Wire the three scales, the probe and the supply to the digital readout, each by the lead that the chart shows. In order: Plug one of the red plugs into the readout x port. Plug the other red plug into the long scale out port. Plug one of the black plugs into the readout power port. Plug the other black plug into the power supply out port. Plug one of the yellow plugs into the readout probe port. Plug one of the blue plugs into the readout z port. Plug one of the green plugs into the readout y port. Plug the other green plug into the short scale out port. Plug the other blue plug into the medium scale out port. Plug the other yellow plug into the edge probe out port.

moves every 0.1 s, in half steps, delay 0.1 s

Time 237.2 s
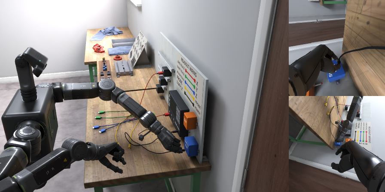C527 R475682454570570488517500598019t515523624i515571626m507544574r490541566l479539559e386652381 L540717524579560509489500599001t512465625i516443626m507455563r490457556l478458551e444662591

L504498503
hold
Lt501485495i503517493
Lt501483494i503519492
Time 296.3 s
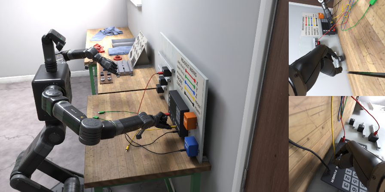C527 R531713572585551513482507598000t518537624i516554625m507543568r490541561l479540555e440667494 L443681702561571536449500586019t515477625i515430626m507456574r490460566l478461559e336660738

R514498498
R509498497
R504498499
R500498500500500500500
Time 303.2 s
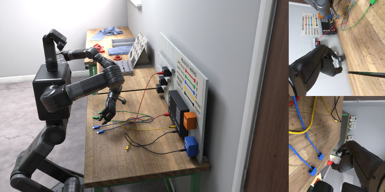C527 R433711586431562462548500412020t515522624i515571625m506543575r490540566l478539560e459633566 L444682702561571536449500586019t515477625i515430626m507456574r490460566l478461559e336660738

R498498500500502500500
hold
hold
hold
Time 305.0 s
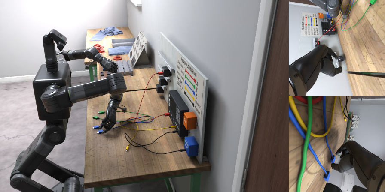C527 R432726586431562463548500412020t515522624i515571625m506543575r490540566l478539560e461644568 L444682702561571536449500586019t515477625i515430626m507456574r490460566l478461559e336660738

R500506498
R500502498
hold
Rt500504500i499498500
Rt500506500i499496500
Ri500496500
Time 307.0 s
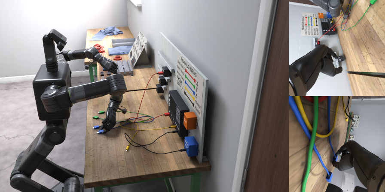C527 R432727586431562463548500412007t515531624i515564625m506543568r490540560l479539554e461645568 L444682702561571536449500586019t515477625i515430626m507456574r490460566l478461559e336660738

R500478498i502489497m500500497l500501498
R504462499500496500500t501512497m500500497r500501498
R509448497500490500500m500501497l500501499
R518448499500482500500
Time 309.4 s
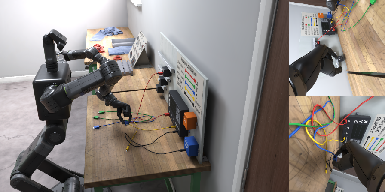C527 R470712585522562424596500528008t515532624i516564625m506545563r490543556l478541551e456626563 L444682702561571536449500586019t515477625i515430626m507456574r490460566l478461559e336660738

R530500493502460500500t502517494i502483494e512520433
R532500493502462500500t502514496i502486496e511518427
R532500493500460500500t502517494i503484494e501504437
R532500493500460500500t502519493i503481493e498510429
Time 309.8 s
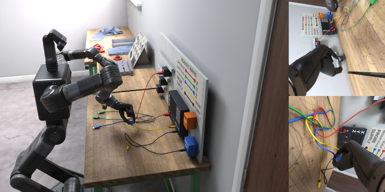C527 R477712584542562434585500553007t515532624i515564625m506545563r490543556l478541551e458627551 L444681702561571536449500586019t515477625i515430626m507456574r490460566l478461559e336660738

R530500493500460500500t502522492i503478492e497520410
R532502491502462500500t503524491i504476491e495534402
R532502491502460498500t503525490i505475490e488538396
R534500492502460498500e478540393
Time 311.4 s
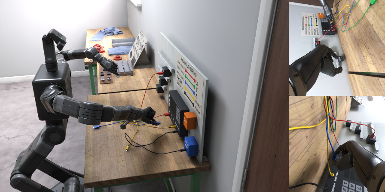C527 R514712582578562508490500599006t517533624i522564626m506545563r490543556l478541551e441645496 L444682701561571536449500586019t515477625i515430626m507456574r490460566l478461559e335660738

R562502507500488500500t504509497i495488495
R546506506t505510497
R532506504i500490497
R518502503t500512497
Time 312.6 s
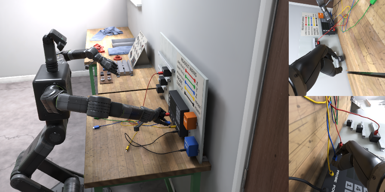C527 R527714583577562514482500598007t518533624i515564625m506545562r490543556l478541551e449643505 L444682702561571536449500586019t515477625i515430626m507456574r490460566l478461559e335660738

hold
R500498500t498510497
hold
hold
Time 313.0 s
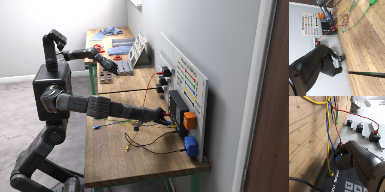C527 R527713583577562514482500598007t517532624i515564625m506545562r490543556l478541551e449643505 L444682702561571536449500586019t515477625i515430626m507456574r490460566l478461559e335660738

R508498499500496490500
R516498501499494482500
R518500499500496486500i502487496
R514498498t500509497i502488496
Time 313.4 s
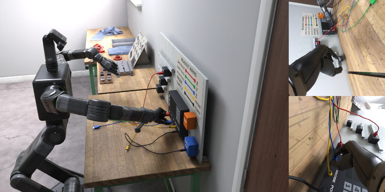C527 R529713584581556516480502598007t516532624i515564626m506545562r490543556l478541551e448647504 L444682702561571536449500586019t515477625i515430626m507456574r490460566l478461559e335660738

R510498500
R508498501t500511497
Rt500514496i502487496m500500501
Rt500517495i502485495
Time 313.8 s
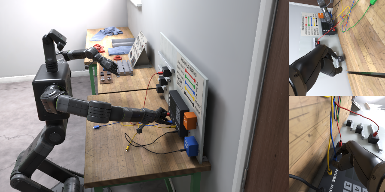C527 R530713584582555516480501598008t516531624i516563625m506545562r490543556l478541551e449649504 L444681702561571536449500586019t515477625i515430626m507456574r490460566l478461559e335660738

Rt500519494i502482494
Rt500521493i503480493
Rt501523492i504478492
R502500498t500523492
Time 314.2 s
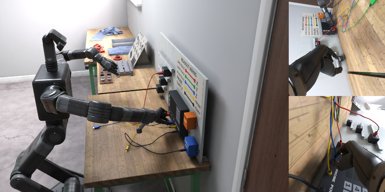C527 R530713584582555516480501598007t516532624i516563625m506545563r490543556l478541551e449649504 L444681701561571536449500586019t515477625i515430626m507456574r490460566l478461559e335660738

R498500498
hold
R498498500t501519494i501480493
R500498500t501512497i499487496m500500499
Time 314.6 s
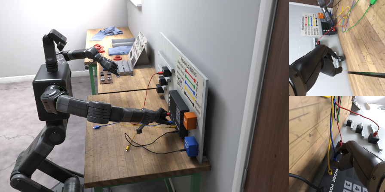C527 R530713584582555516480501598007t515532624i518563625m506545563r490543556l478541551e449649504 L444682702561571536449500586019t515477625i515430626m507456574r490460566l478461559e335660738

R502498500t501509498i499490497
Rt501510497i501490497
Rt501513496i502488496
Rt501516495i502486495
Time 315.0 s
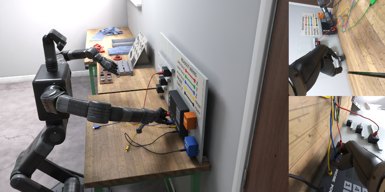C527 R530713584582555516480501598008t515531624i515563625m506545562r490543556l478541551e449649504 L444682702561571536449500586019t515477625i515430626m507456574r490460566l478461559e335660738

Rt501518494i503483494m500500501
Rt501520493i503481493
R504498499t502523491i504478491
R506498499498498500500
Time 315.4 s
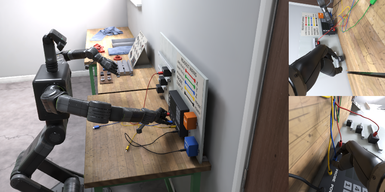C527 R530713584582555516480501598007t515532624i515563625m506545563r490543556l478541551e449649504 L444682702561571536449500586019t515477625i515430626m507456574r490460566l478461559e335660738

R509498497496494499500
R513500498496492499500
R513500498494492499500
R513500498
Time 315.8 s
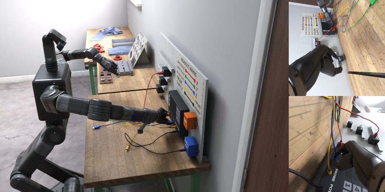C527 R531713584581555518476503597007t517532624i516563625m506545563r490543556l478541551e449647505 L443681701561571536449500586019t515477625i515430626m507456574r490460566l478461559e335660738

R513498498498498498500
R510500500t499522492
hold
hold
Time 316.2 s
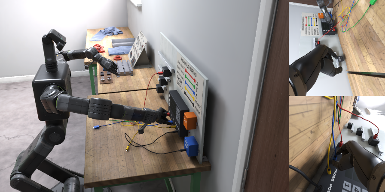C527 R531713584581555519474505596007t517533624i516563625m506545563r490543556l478541551e450646506 L443681701561571536449500586019t515477625i515430626m507456574r490460566l478461559e335660738

R510502502504506501500t499526490i504474490
R512502502508510501500t500527489i505473489
hold
R511500498500502500500i502473488
R512498500500500498500
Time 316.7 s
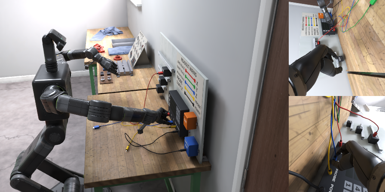C527 R531713584581555518478501597006t516533624i515563625m506545563r490543556l478541551e449648505 L443681701561571536449500586019t515477625i515430626m507456574r490460566l478461559e335660738

R513500504506500499500
R512502502504500501500
R512500500496498499500
R514498500494496499500
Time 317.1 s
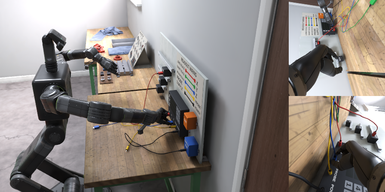C527 R531713584581555519478499597006t517533624i517563625m506545563r490543556l478541551e449650505 L443681701561570536449500586019t515477625i515430626m507456574r490460566l478461559e335660738

R516500501496496499500
hold
hold
hold
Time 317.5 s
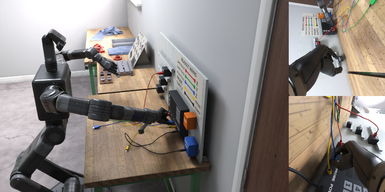C527 R531713584581555520475502597006t517533624i518563625m506545563r490543556l478541551e450647506 L443681701561570536449500586019t515477625i515430626m507456574r490460566l478461559e335660738

R512500500500502498500t498523491i502477490
R508500499500504498500t498520493i501479492
R506502501503506494500t498518494i502481494
R504502501504506490500t499516495i503483495
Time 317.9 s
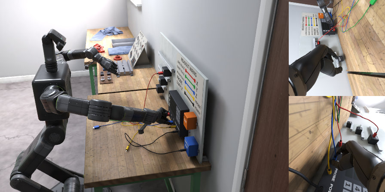C527 R531713584581555519476502597007t516533624i516563625m506545563r490543556l478541551e450648506 L443681701561571536449500586019t515477625i515430626m507456574r490460566l478461559e336660738

R504502499505504483500t499515495i503484495
R504504499504500478500
R504504499504500474500t498514496i501485495
R504502499504500476500
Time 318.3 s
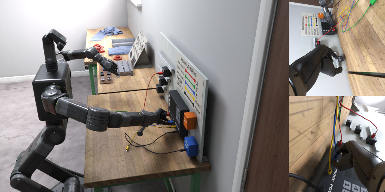C527 R531713584587546518478501598007t516532624i517563625m506545563r490543556l478541551e447658501 L444681702561571536449500586019t515477625i515430626m507456574r490460566l478461559e335660738

R507500497503500484500i501486495
Rt499514496
hold
R506496499500502498500
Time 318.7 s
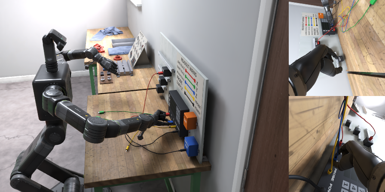C527 R531713584591537520478502598007t515532624i516563625m506545563r490543556l478541551e444668498 L444681701561571536449500586019t515477625i515430626m507456574r490460566l478461559e335660738

hold
hold
hold
R510500500504502499500t501523492i504478492m500500501r500500501
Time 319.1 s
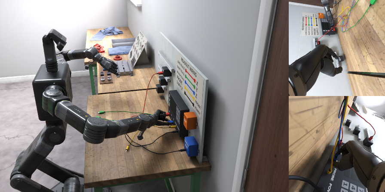C527 R531713584591536519479502598007t515532624i515563625m506545563r490543556l478541551e443668498 L444681702561571536449500586019t515477625i515430626m507456574r490460566l478461559e335660738

R512500500508504501500t502534484i506468484
R514500500506502501500t503535483i506467483
R516500499i505466483m500500499
Rr500501499
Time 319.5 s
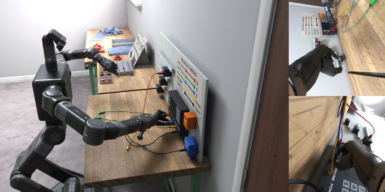C527 R531713584591536519480498598006t515533624i516563625m506545564r490543557l478541551e443670498 L443681701561570536449500586019t515477625i515430626m507456574r490460566l478461559e335660738

Rt503534484
hold
hold
R518500499502500498500
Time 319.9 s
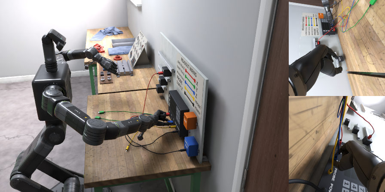C527 R531713584591536520480498598006t515533624i516563625m506545563r490543556l478541551e443670498 L443681701561570536449500586019t515477625i515430626m507456574r490460566l478461559e336660738

R522500502506502499500
R520500503504510501500
R515500505502514500500
R514500502
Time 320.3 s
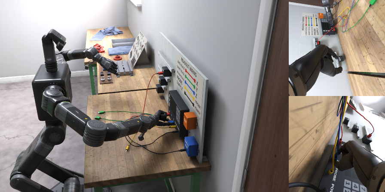C527 R532714584591536519481496598006t515533624i516563625m506545563r490543556l478541551e443673498 L443681701561571536449500586019t515477625i515430626m507456574r490460566l478461559e336660738

R514502498500500498500
R515502496500488498500
R515502495500480500500
R517498495500482500500
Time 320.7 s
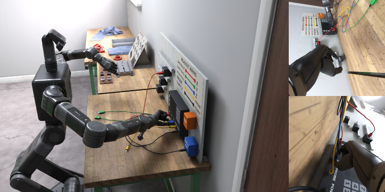C527 R532714584592535519481495598006t515533624i516563625m506545563r490543556l478541551e443673498 L443681701561570536449500586019t515477625i515430626m507456574r490460566l478461559e336660738

R517496497500490500500
R514494500500502500500
R514494502498512500500
R514494502498512498500
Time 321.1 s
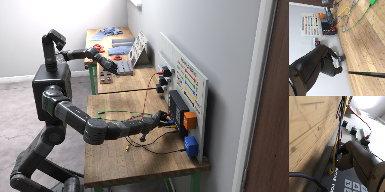C527 R532714584590536526474495596006t516534623i516564625m506545563r490543556l478541551e444670499 L443681701561571536449500586019t515477625i515430626m507456574r490460566l478461559e336660738

R514494502500510498500
R514498500
hold
R514500500500500498500
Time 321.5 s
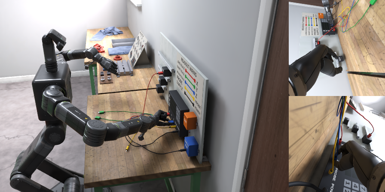C527 R532714584591536520480495598006t516533623i517563625m506545563r490543556l478541551e443672498 L443681701561570536449500586019t515477625i515430626m507456574r490460566l478461559e336660738

hold
hold
R510498500496500499500t503532486i505467484
R504498499494500499500t503529488i505469486
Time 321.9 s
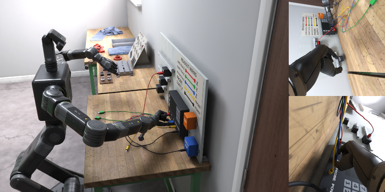C527 R532714584591535521480495598006t515533623i517563625m506545563r490543556l478541551e443673498 L443681701561570536449500586019t515477625i515430626m507456574r490460566l478461559e336660738

R498498500492502499500t502527489i504471487
R496498499492502497500t503526489i505472488
R494498499t503526490i505474489
Rt502522492i504477491
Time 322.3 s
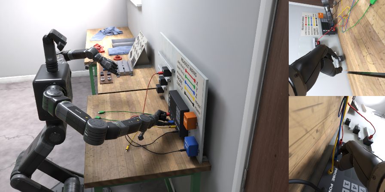C527 R532714584592536519480500598006t515533624i516563625m506545563r490543556l478541551e443670498 L444682702561571536449500586019t515477625i515430626m507456574r490460566l478461559e335660738

Rt502523491i504476490
Rt502525490
hold
Rt503524491
hold
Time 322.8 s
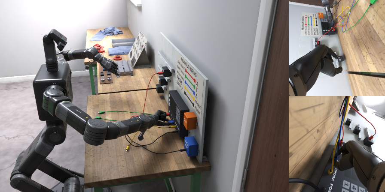C527 R532714584592535518480501598007t515532624i515563625m506545563r490543556l478541551e443670498 L444682702561571536449500586019t515477625i515430626m507456574r490460566l478461559e335660738

R498498498
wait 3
Rt501515495i502485495
Rt500503499i500497499
Rt500499500i500501500
Rt500498500i500501500
Rt500498500i500501500
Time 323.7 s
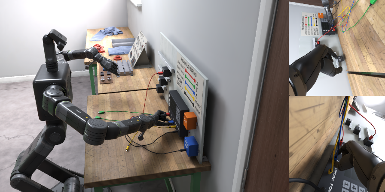C527 R532714584592535518480501598009t515531624i515565625m506545563r490543556l478541551e443670498 L444682702561571536449500586019t515477625i515430626m507456574r490460566l478461559e335660738

Rt500498500i500502500
Rt500497500i500503500
Rt500497500
Rt500496500i500501500m500499503r500498502l500499501
Rm500499506r500499503l500499503
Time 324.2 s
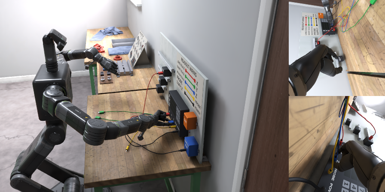C527 R532714584592535518480501598014t514528624i515569625m506545563r490543556l478541551e443670498 L444682702561571536449500586019t515477625i515430626m507456574r490460566l478461559e335660738

R492492499500500502500t500497500i500501500m500500507r500498507l501497504
R470478495499500506500r500500505l501499505
R455464492498500512500m500501504r500499503
R449460491497500520500t501499500m500500502r500500502l500500503
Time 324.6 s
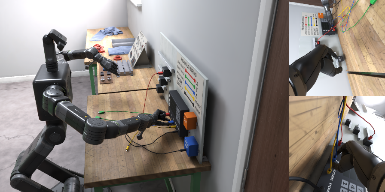C527 R529712583591537518480501598018t514524624i515570625m506544569r490541562l479539555e442667496 L444682702561571536449500586019t515477625i515430626m507456574r490460566l478461559e335660738

R451460489495502528500t501499500i500501500m500500502r500500502
R449460481495506532500m500500502r500500502l500500502
R446462470496508532500r500500502
R455470470498508524500
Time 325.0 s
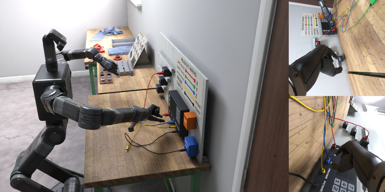C527 R519705581584552516481500598019t515523624i515571625m506544572r490541564l478539558e440646494 L444682702561571536449500586019t515477625i515430626m507456574r490460566l478461559e335660738

R472482477498506514500m500499501r500499501
R482490485499504506500
R486492485499504504500m500499501
R486490485500504502500
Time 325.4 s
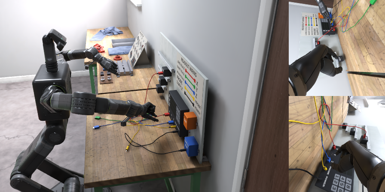C527 R511701576578561511486500599019t515523624i515571625m507544573r490540566l478539559e436632494 L444682702561571536449500586019t515477625i515430626m507456574r490460566l478461559e335660738

R486488485500504502500e482496487
R484490487499504504500e481502482
R482490485499504504500e481506482
R482490487499504504500e481504482
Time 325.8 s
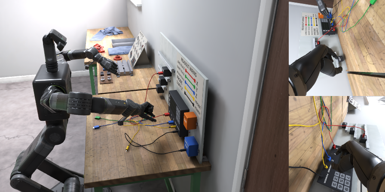C527 R508699573577563509489500599019t515523624i515571625m507543574r490540566l478539559e432631491 L444682702561571536449500586019t515477625i515430626m507456574r490460566l478461559e335660738

R470484473499506504500e461512467
R448472450499512504500e427534441
R430466435501516506500e402566424
R424460432501518506500e395598427
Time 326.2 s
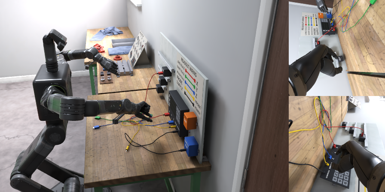C527 R502696567576565505494500600019t515523624i515571625m507543574r490540566l478539559e423635484 L444682702561571536449500586019t515477625i515430626m507456574r490460566l478461559e335660738

R424460432501518508500e396614441
R427462430499518508500e399612460
R432466435499516506500e411592476
R441468441499516506500
